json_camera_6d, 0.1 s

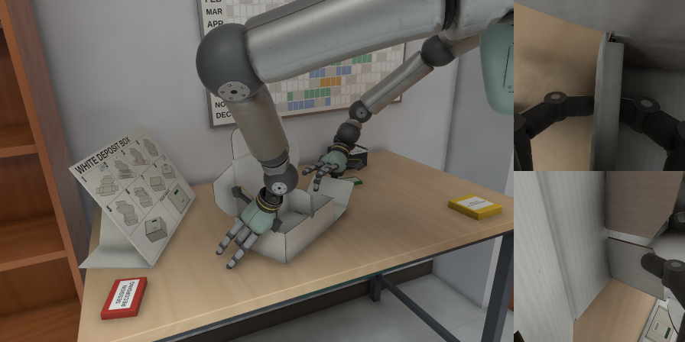R 200 71 1110, -44 84 -32, -45 -52 -73, 69, tips 0 -44 143, 23 103 129, 0 43 145, -23 103 129. L -24 183 925, -33 72 61, 63 -31 71, 4, tips 0 12 127, 23 -78 145, 0 -10 129, -23 -89 140. Base. Camera 511, -6 -94 -35
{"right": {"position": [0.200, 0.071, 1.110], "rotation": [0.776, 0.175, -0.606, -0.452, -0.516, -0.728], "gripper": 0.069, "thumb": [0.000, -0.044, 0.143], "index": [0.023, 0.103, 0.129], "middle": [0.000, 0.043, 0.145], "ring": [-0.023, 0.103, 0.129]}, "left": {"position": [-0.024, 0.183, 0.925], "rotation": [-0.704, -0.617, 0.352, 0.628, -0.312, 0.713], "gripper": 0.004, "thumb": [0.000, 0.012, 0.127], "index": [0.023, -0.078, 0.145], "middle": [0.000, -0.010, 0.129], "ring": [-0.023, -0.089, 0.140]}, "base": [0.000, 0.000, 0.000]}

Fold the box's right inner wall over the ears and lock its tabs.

{"right": {"position": [0.198, 0.071, 1.110], "rotation": [0.776, 0.173, -0.606, -0.452, -0.518, -0.726], "gripper": 0.066, "thumb": [0.000, -0.045, 0.144], "index": [0.023, 0.103, 0.129], "middle": [0.000, 0.041, 0.144], "ring": [-0.023, 0.103, 0.129]}, "left": {"position": [-0.023, 0.198, 0.929], "rotation": [-0.706, -0.619, 0.345, 0.630, -0.324, 0.706], "gripper": 0.000, "thumb": [0.000, -0.001, 0.120], "index": [0.023, -0.077, 0.146], "middle": [0.000, 0.013, 0.114], "ring": [-0.023, -0.089, 0.140]}, "base": [0.000, 0.000, 0.000]}
